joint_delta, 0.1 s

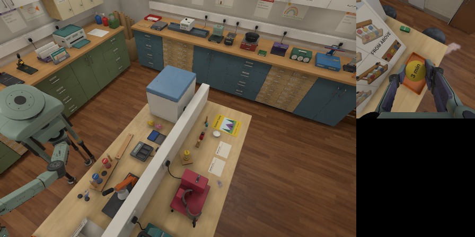R joints 28 110 73 57 98 87 -29, 614 -620 229, 29 -45 -85, -84 -54 0, 42. Torso joints 590. Base. Camera 1416 -236 1384, -30 56 -77, 88 48 1

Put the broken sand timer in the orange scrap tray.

R473455519567519456465490 B500500500
